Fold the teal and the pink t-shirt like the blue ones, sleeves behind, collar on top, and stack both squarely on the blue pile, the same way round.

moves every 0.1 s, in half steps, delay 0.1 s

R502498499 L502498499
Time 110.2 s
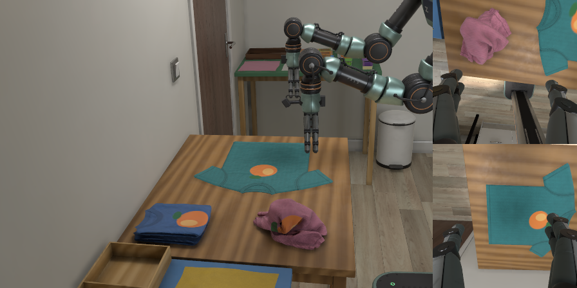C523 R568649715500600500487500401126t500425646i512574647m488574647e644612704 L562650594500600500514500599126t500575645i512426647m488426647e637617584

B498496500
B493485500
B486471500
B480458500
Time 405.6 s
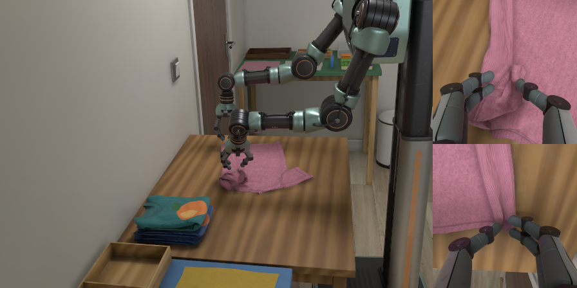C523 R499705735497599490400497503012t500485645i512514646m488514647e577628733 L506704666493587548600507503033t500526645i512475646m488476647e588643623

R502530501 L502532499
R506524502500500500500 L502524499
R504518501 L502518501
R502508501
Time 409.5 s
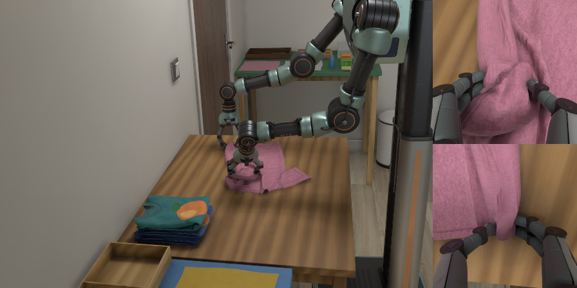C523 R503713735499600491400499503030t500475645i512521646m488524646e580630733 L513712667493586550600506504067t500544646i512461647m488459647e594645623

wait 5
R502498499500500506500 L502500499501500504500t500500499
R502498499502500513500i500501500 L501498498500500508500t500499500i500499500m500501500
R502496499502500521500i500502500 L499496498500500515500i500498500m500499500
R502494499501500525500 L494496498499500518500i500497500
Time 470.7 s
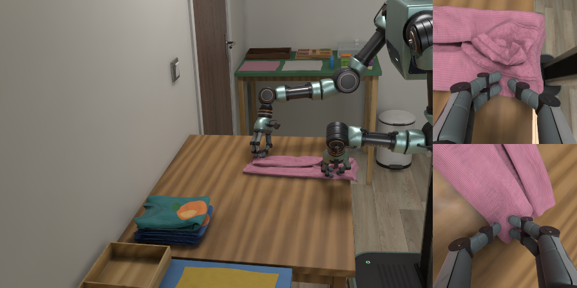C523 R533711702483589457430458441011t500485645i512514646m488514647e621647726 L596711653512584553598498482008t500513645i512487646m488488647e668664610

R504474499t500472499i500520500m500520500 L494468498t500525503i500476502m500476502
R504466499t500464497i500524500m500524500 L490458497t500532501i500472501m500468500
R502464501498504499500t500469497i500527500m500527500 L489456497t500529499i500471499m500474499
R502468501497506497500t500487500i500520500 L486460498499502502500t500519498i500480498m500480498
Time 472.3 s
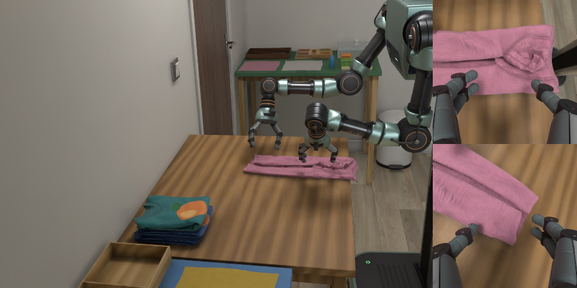C523 R537700700486584447404475485085t500449645i512550647m488550647e625650727 L579698659513587547595503468084t500551646i512450646m488450647e648664623

R514496494489522486500 L468496517496506505500
R514496496489522486500 L466496517496506505500
R512498495489524486500 L466498515497508503500
R509498497489522486500 L464498514499506504500
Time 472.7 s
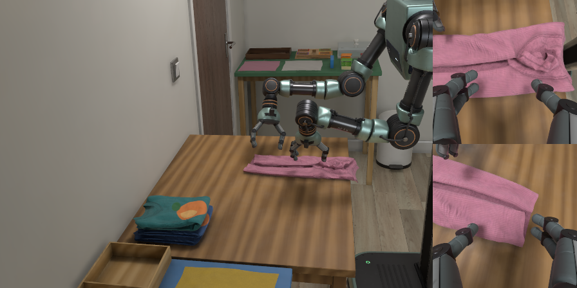C523 R539700699486581443401484502085t500449645i512550647m488550647e628652727 L572698662513589544593505463084t500551646i512450646m488450647e641663627

R509498497491518489500 L460498515499506504500
R509498497494514492500 L458498514
R509500497497508495500 L452498515499502502500
R509500497 L448500514
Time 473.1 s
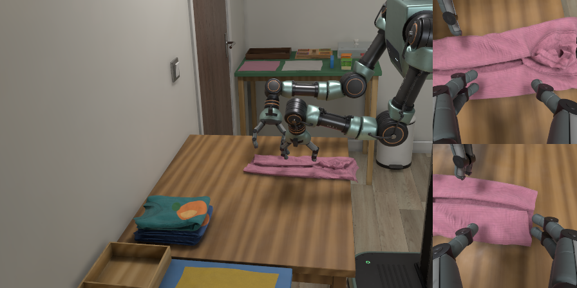C523 R541700698484579440401492515085t500449645i512550647m488550647e630653727 L563698665513589543591506460084t500551646i512450646m488450647e632660630

R507500498 L448502514
R507500498 L446502513
R507500498 L448502514
R507502498 L448504512
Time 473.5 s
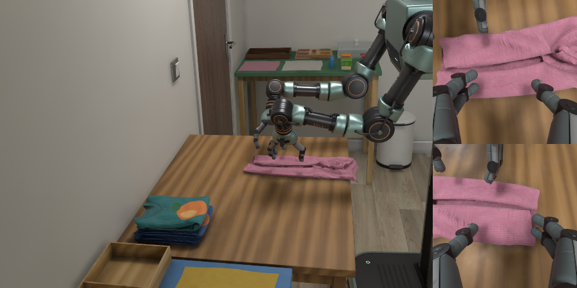C523 R542700698485579440402492516085t500449645i512550647m488550647e631654727 L552699668513590542591506460084t500551646i512450646m488450647e621656630

R507504498 L448508512
R505506497 L451512510
R505518497 L458522508
R504530499 L467534505
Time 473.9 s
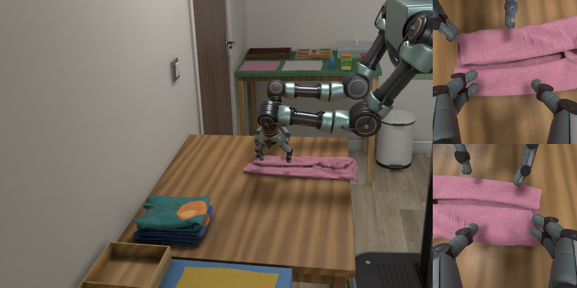C523 R543702697484579440402492515085t500449645i512550647m488550647e632654726 L541701670513589543591506460084t500551646i512450646m488450647e610650630

R504538501 L482542503
R502538501 L491542502
R502532501 L498534501499500502500
R502524501 L500526500
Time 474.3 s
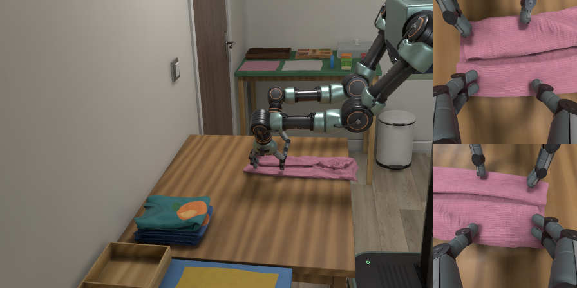C523 R543710697485579440401493515085t500449645i512550647m488550647e631654727 L537710671513590543591506460084t500551646i512450646m488450647e607647630

R502512501 L502514501
hold
R502502499
hold
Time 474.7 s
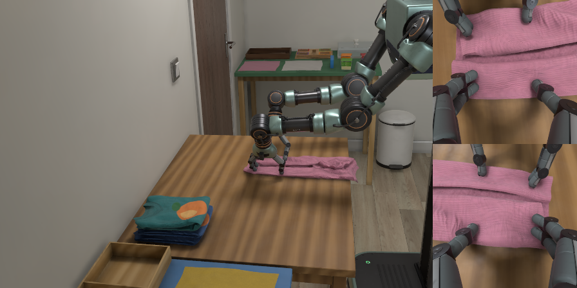C523 R543712697485579440401492515085t500449645i512550647m488550647e631654728 L536712671513590542591506460085t500552645i512450646m488450647e606647630

Lm500499500
R502500501
L503504497500498500500
R499502504 L502504494500494500500t500499500
R500502506t500499501 L502504492500494500500
R500500508 L503502490500494500500
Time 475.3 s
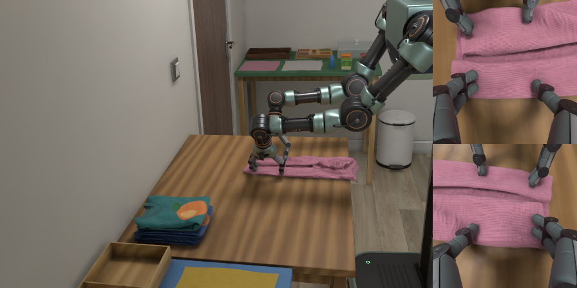C523 R543712698485579440401493515085t500448645i512550647m488550647e630654728 L536712670512590543592506462085t500552645i512450646m488449647e607647630

R500500508 L501502490500492500500
R500502508500502500500 L501502490500490500500
R500502506t500501500 L501502490500492500500
R502502507 L503502490500494500500
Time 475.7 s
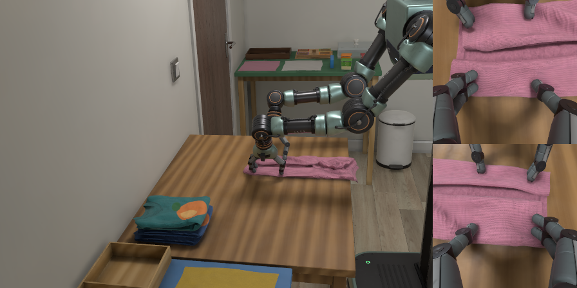C523 R543712699484578440402493516086t500447646i512550647m488550647e630654729 L536712669510590544594506467085t500551645i512450646m488449647e608649628

R500500506m500501499 L503502490498494501500
R500500506
Lm500501500
Rt500501499 L501502496500500500500t500501500
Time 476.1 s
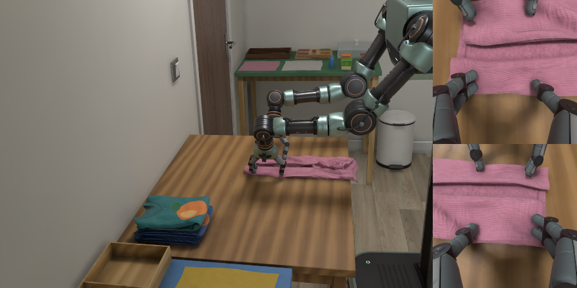C523 R542712700484578440402493516086t500448646i512550647m488551646e630654729 L536712668508590543595506470084t500551645i512450646m488449647e609649628

hold
Rt500502499
Rm500500501 L503502497
R502496501t500507500i500494500m500494501 L503500497t500495500i500506500m500506500
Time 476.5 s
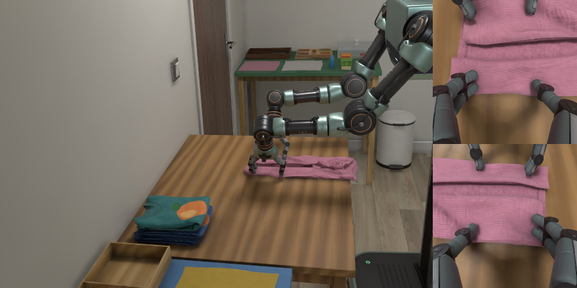C523 R542712700484578440402493516085t500449645i512550647m488551646e630654729 L536712668508590544595506470085t500551645i512450646m488449646e609649628

R502486501t500510501i500490500 L505490497t500488500i500512500m500512500
R504474501t500504501i500495500 L505476497i500512500m500512500
R506460500i500495500m500495500 L509460498i500512500m500512500
R511454497t500499500i500497500m500495500 L513452498502502501500t500496500i500512500m500512500
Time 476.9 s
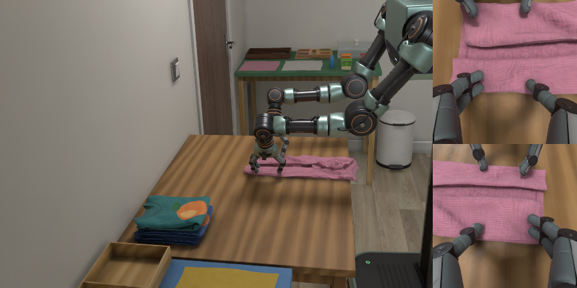C523 R543709700484579440402493516072t500455646i512543647m488546647e631654729 L536709667508590543595506470064t500541645i512460646m488460646e610650628

R518458495496498501500m500495500 L523454499507506498500t500492500i500511500m500511500
R525468495493496504500t500503500 L534462498511512497500t500489500i500505500m500505500
R531482495491494503500t500501500m500499500 L546472499516516496500t500499500i500501500m500501500
R536488492489494503500t500511499i500491499m500492499 L556480502518516497500t500490498i500509498m500509498
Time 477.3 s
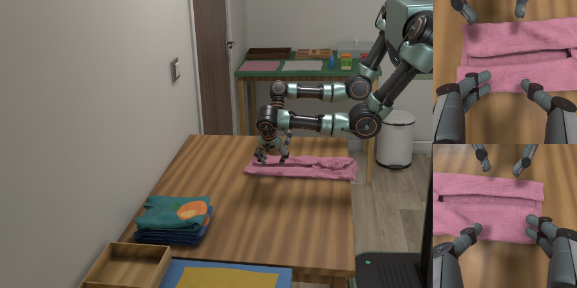C523 R547701699484576437401492515068t500456646i512541647m488541647e636657728 L543700667512586549593507464045t500532645i512470647m488470647e614653626

R540492491489494503500t500501500i500499500m500499500 L561484506518516497500t500499500i500501500m500501500
R540494491491494503500t500501500 L563488506516516496500t500491498i500505499m500506499
R541494489491496503500 L565490505516514496500t500500501i500498501m500498501
R541494489491496503500 L563492505513514498500
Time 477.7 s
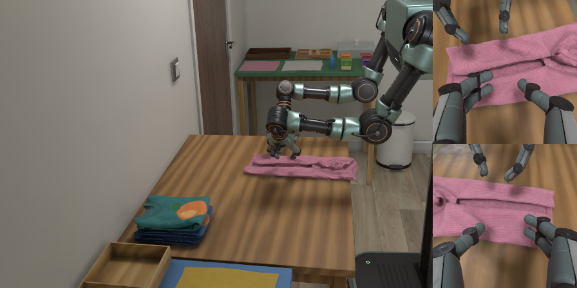C523 R555700697485571431401490512063t500459646i512539647m488539647e643660729 L556698669519580557589510455035t500527644i512474646m488474646e623658624

R543498490491496503500 L563494505513514498500i500498501
R543498490491494503500 L565494507516514496500
R541498489491494503500 L563496505516514496500
R541498489491496502500 L564498503513512498500
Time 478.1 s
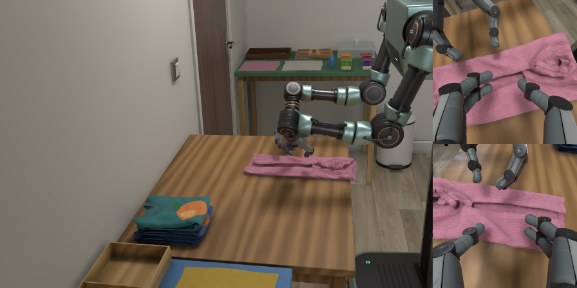C523 R564699695486566426401489509063t500459646i512539647m488539647e651662729 L569696670527573562584514448039t500529646i512473647m488472647e632661622

R543500488 L564500503507508498500
R545500489 L566500503
R546500487499500502500 L566502503
R546502487 L566504503
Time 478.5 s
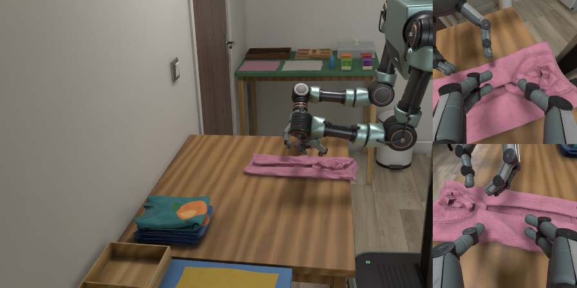C523 R571699693486564424401489509063t500459646i512539647m488539647e657663727 L580697671529571564582515445039t500529646i512473647m488472647e640663623

R544504486 L565506501
R541510487 L559512499
R532524491 L544530499
R523538494 L530546499
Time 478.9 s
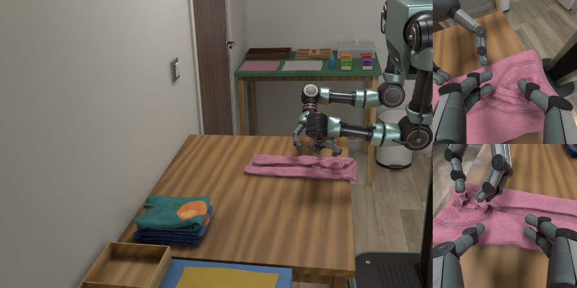C523 R581702690486564424401488509063t500459646i512539647m488539647e668664723 L594700671529571564582515445039t500529646i512473647m488472647e655664624

R511544497 L517552499
R506540500 L509548498
R504532501 L504540499
R502522501 L502528499
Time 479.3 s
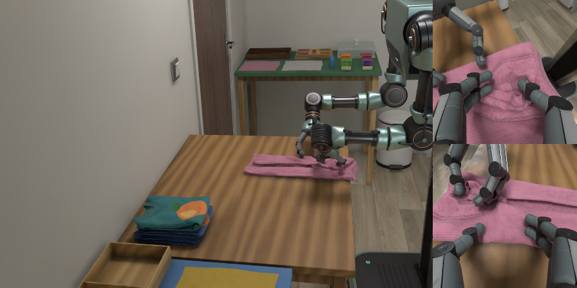C523 R582711690486564424401488508063t500459646i512539647m488539647e669664724 L596710671530571564582515445039t500529646i512473647m488472647e657664623

R502510501
L501506498
hold
Lt500501500
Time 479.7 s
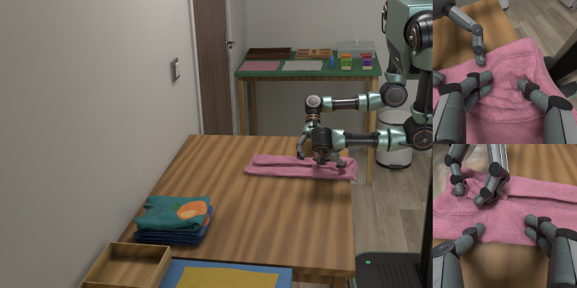C523 R582712690486564424401488509063t500459646i512539647m488540647e668664724 L596711671530571564582515445039t500528645i512473647m488472646e657664623

hold
Rm500501500
hold
Lt500501501
hold
Rt500499500
Lt500502501
hold
R501500502
R503500505500502500500
R502500507500504500500
R502500509500506500500t500499500m500500499
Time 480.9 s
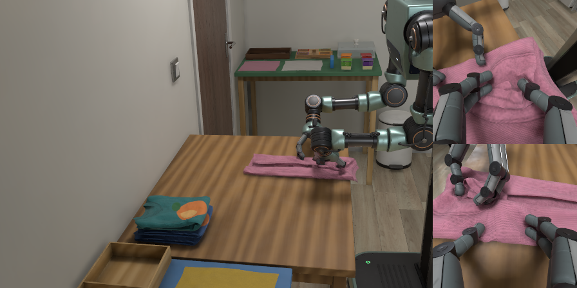C523 R582712691485564424401488510064t500459645i512539647m488540647e669664725 L596711671530571564582515445039t500529646i512473647m488472646e657664623

R502500509502506501500 Lt500502500
R502500507 L501504498
R503494505500502500500 L501500498m500499501
R503488505 L501492496
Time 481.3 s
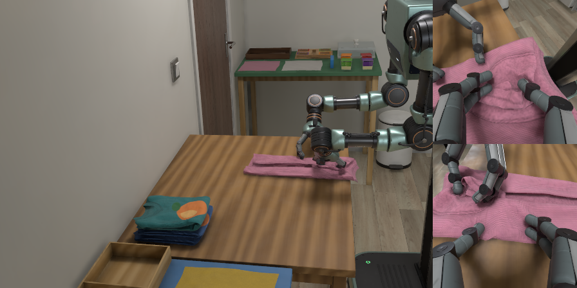C523 R582712692483564425401489513064t500459645i512539647m488540646e671665726 L596711671530571564582515445040t500529645i512473647m488472647e657665623

R501478502m500500501 L501482496
R501470502 L502472494
R503464503 L502466494m500501500
R503462505 L502462494t500499500m500501499
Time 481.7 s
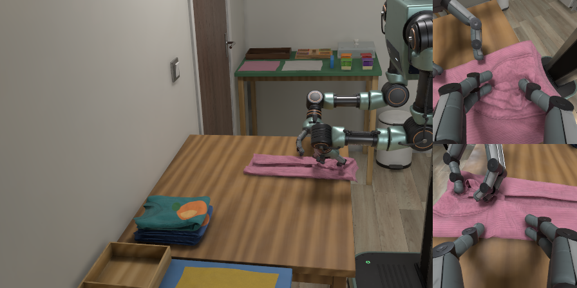C523 R583707693483564425402488513064t500458645i512539647m488540647e671665726 L596706670529571564582515445041t500530646i512473647m488471647e657665623

R503460505t500501500 L501460496
R503462505 L499462496
R503468505 L499468496
R501478502 L501476496
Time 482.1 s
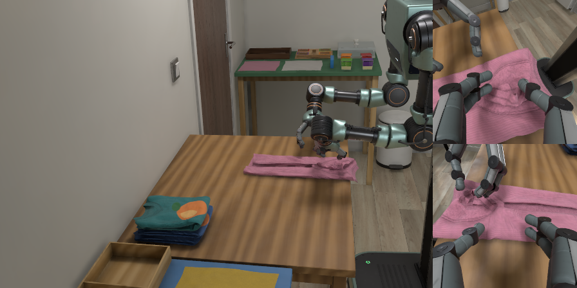C523 R583699694483564425402488513064t500459645i512539647m488540647e672665726 L595699669529571563582515445040t500530646i512473647m488472646e657665622

R502488501
hold
hold
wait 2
L500498500
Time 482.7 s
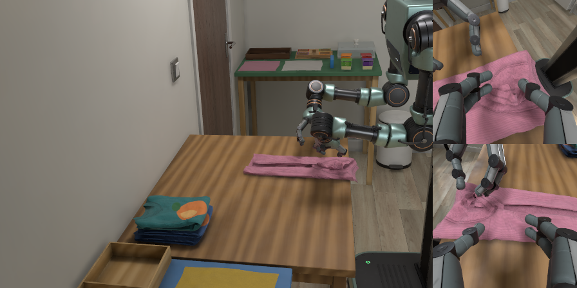C523 R583698695483564425402489513064t500459645i512539647m488540647e672665727 L595698669529571564582515445040t500530646i512473647m488472646e657665622

R499498502
R498498501 L498498501 B498501500
R495498503 L495498503 B497501500
R493498502 L493498502 B495501499
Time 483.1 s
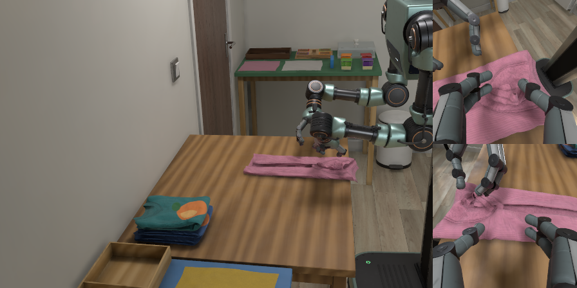C523 R582698695483564425402489513064t500459645i512539647m488540647e671665727 L595698669530571564582515445040t500530646i512473647m488472646e656665622

R491498503 L493498502 B494501499
R488500505 L490500505 B493502499
R486498504 L488498507 B492503499
R484498506 L484498506502498501500 B491503499
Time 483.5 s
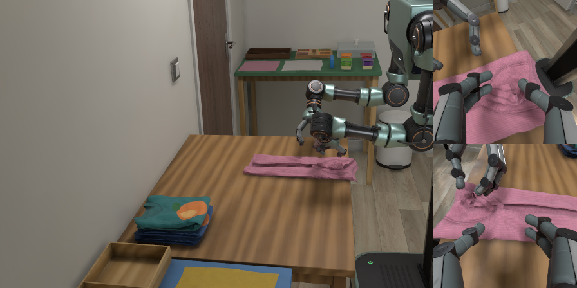C523 R582698695482564425402488513064t500459645i512539647m488540647e671665727 L595698669530571563582515445040t500530646i512473647m488472646e656664622

R482498505 L482498505 B490503498
R479498506500498500500 L481500507 B488503498
R479498508 L479498508 B488503498
R478498510 L476498510 B487503499
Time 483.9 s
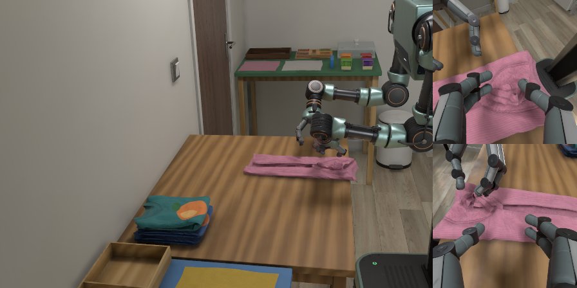C523 R582698695483564425401489513064t500459645i512539647m488540647e671664727 L595698669530571564582515445040t500530646i512473647m488472646e656664621

R474498509 L474498509 B486504498
R472498510 L474498511 B485504498
R472498508 L474498509499498502500 B485505498
R472498508 L474498509 B484505498
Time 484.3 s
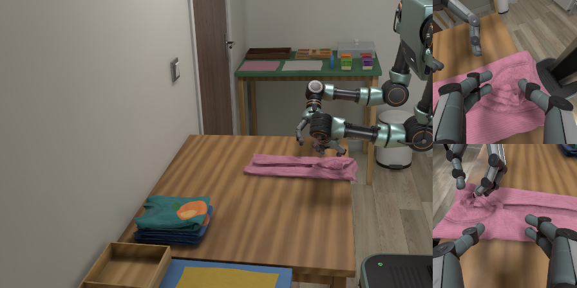C523 R582698695483564425402489513064t500459645i512539647m488540647e671664727 L595698669530571564582515445040t500530646i512473647m488472646e656663620

R470500510500498500500 L469498512 B483505497
R470498510 L470498510 B483504497
R469498512 L469498512500498500500 B484504498
R467498513 L469500512 B483505498
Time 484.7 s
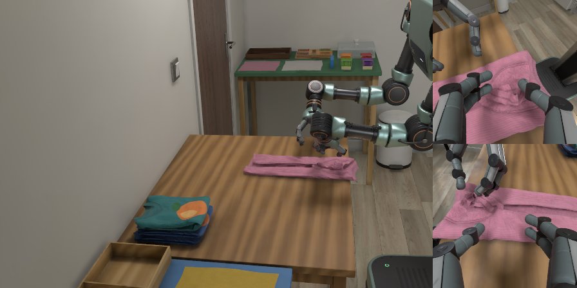C523 R582698695483564425401489513064t500459645i512539647m488540647e671662726 L595698669529571564582515445040t500530646i512473647m488472646e656662619

R469498512 L470500510 B483505498
R470498510502498501500 L470498510 B483505498
R470498510 L470496510 B483505498
R469498512 L471498512500498500500 B484505497
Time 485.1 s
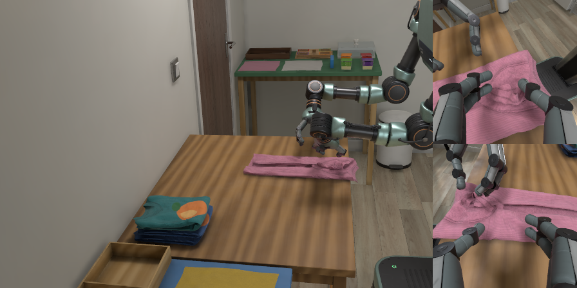C523 R582698694483564425401489512064t500459645i512539647m488540647e671660726 L595698669530571564582515445040t500530646i512473647m488472646e656660617

R469498512 L471498512 B484505497
R472498510 L472498510 B484504498
R472498510 L472498508 B484504498
R472498508 L474498509 B485504498
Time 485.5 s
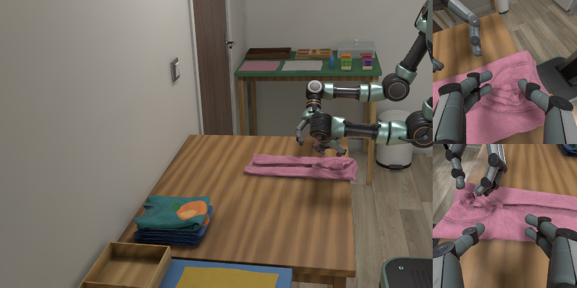C523 R582698695483564425402489513064t500459645i512539647m488540647e671657725 L595698669530571564582515445040t500530646i512473647m488472646e656658616

R475496507500498500500 L476498510499498502500 B486504498
R475498507 L476498510 B487504498
R477498508 L479498508 B488504498
R481498509 L479498506 B488503498
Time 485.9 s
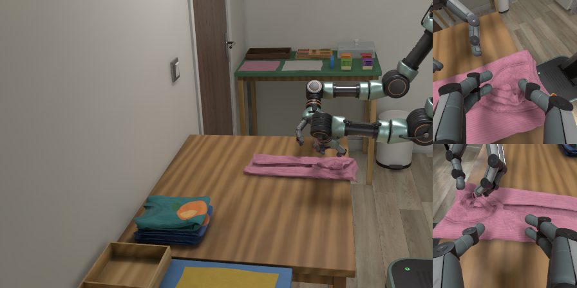C523 R582698695483564425401489513064t500459645i512539647m488540647e670653724 L595698669529571564582515445040t500530646i512473647m488472646e656655614

R481498507 L482498505 B489503499
R486496506 L486496506500498500500 B490503499
R486496506 L488498507 B492503499
R488498505 L488500505 B493502499
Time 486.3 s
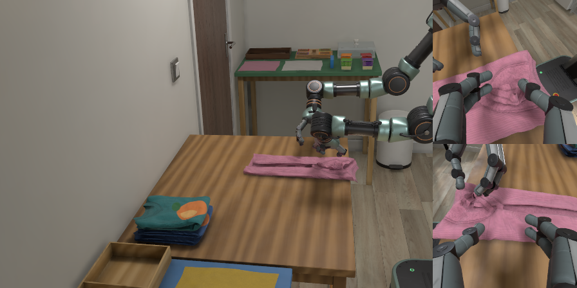C523 R582698695483564425402489513064t500459645i512539647m488540647e670650723 L595698669529571564582515445040t500530646i512473647m488472646e656653613

R489500503 L489498503 B494501499
R493500504 L493498502 B495501499
R495498503 L495498503 B496501499
hold
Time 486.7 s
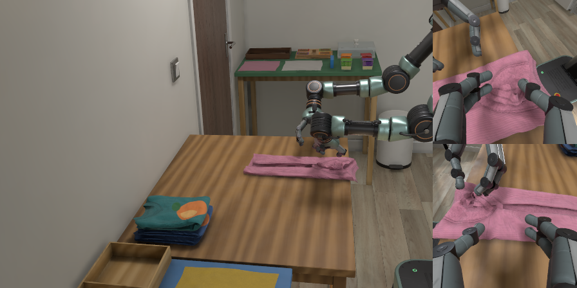C523 R582698695482564425402489514064t500459645i512539647m488540647e670648723 L595698669529571564582515445040t500530646i512473647m488472646e656652613

hold
R502498499500498500500
L500498500
hold
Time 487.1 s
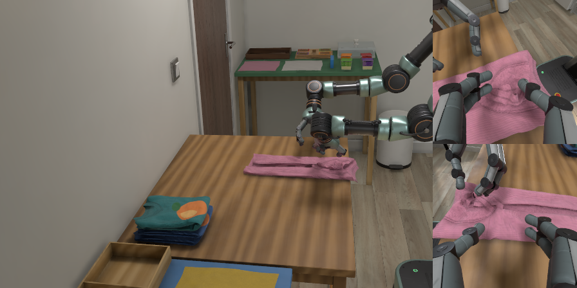C523 R582698695483564425401489513064t500459645i512539647m488540647e670648723 L595698669529571564582515445040t500530646i512473647m488472646e655652613

hold
hold
R507498496503502505500t500493500i500507500m500506500 L504498495501498504500t500506500i500493500m500493500
R514498494504502507500t500492500i500509500m500508500 L504498493502494509500t500515500i500484500m500485500
R522496488507504512500 L506496487505490512500t500519500i500480500m500481500
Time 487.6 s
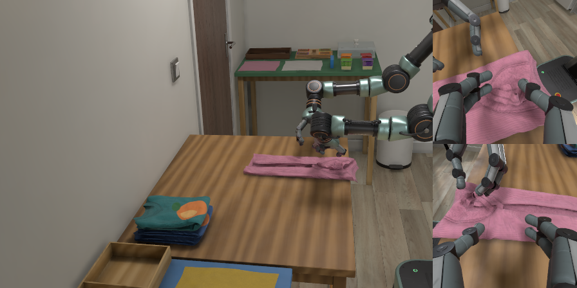C523 R583698695481565426402487513069t500456646i512542647m488542647e673650722 L595698669527572564582517446045t500532646i512470647m488469646e658653612

R527494485507504517500i500504500 L507496483506488516500i500485500
R532496485509506519500 L506498481507486519500
R532496483511506520500 L506498481506484521500
R534498483512506522500 L506498481506482521500
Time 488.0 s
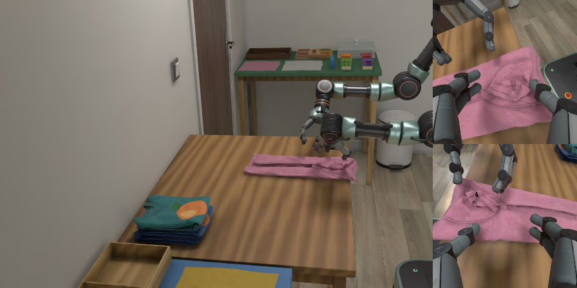C523 R587697693473566430404476515079t500452646i512548647m488548647e682656719 L595697666515572568584527453078t500548646i512453647m488453647e665657610

R534498483510506522500 L508498481506484521500
R536498484510506522500 L508498480506484521500
R534496483510508522500 L508498480508484521500
R534496483512508522500 L508498481508484521500
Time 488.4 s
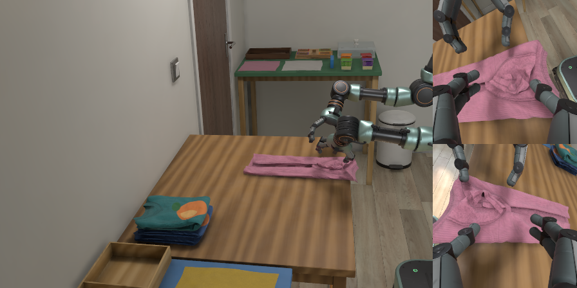C523 R595697689458565437411458517079t500451645i512548647m488548647e700663711 L596697662494569572584543466079t500549646i512452647m488452646e679663604

R535498481512506522500 L506498481506484521500
R532498485511506520500 L506498481504484520500
R527498487509506517500 L505498483505486518500
R522498490506504514500 L505498489504490514500
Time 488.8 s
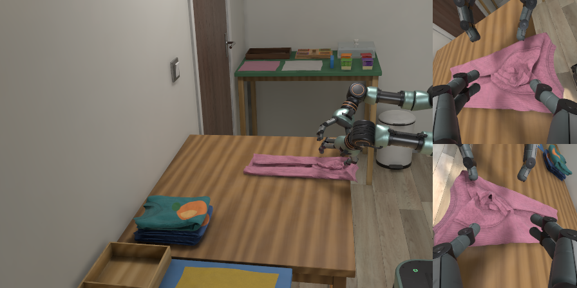C523 R601697686445563445419444518079t500451645i512548647m488548647e712664702 L597697658476564573580556477080t500549646i512452647m488452646e690665600

R517500493505502510500 L505500491503492511500
hold
R504498499 L502498499501498502500
hold
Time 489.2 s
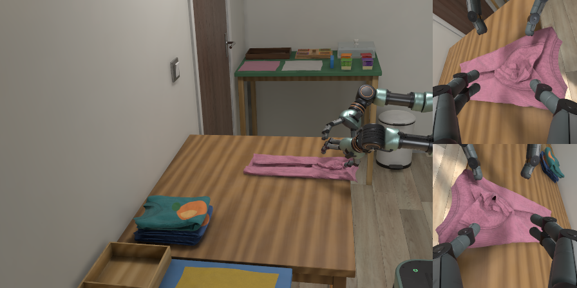C523 R603697685440561448423439517079t500451645i512548647m488548647e716664699 L597697656468561573577562482080t500549646i512452647m488452646e694665599

hold
L502498501
R500498500 L500500500 B499500500
R498498501 L498500501 B498500500
R493498502 L495498503 B496501500
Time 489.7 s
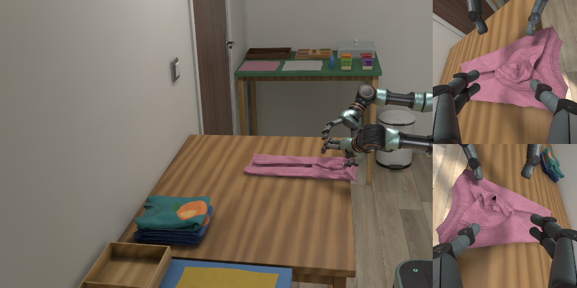C523 R603697685441561448423439517079t500451645i512548647m488548647e716664699 L597697656468560573577562482080t500549646i512452647m488452646e694665599

R491498503 L493498504 B495502499
R488498505 L488498505 B493502499
R488498505 L486498504 B492502499
R484498506 L484496506 B491502499
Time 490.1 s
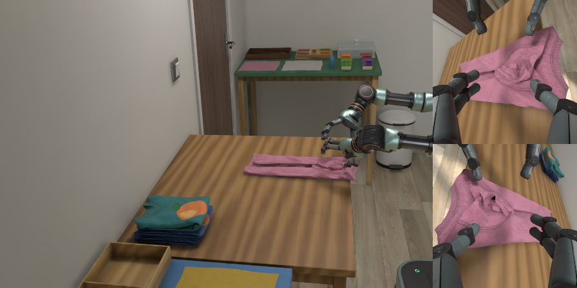C523 R603697685441561448423439517079t500451645i512548647m488548647e716664700 L597697656468560573577562482080t500549646i512452647m488452646e694665599

R481498507 L483498507500498500500 B489502499
R479498508 L479498508 B488503498
R477498508 L479498508 B487503498
R476498510499498502500 L475498507 B486504498
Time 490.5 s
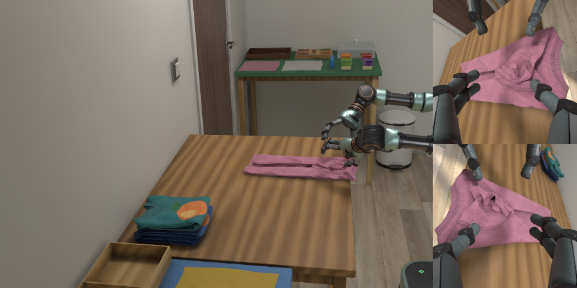C523 R603697685440561448423439518079t500451645i512548647m488548647e716664700 L597697657468560573577561483080t500549646i512452647m488452646e694664599

R474498509 L475498507 B486503499
R472498510 L472498510 B485504498
R470498510 L472498510500498500500 B484504498
R469498512 L470498510 B483504498
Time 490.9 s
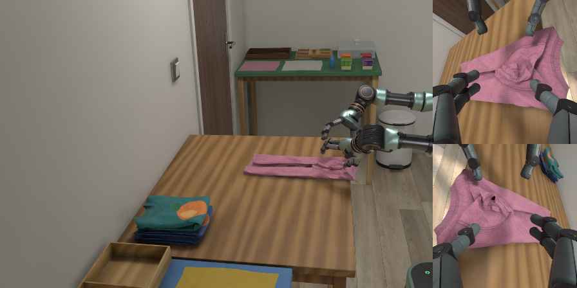C523 R603697685440560447423439517079t500451645i512548647m488548647e716663701 L597697657469560573577562482080t500549646i512452647m488452646e693663598

R470496510 L472498508 B483504498
R472496510 L472496510 B483504498
R467498511500498500500 L469496512 B483504498
R470498510 L470498510 B484504498
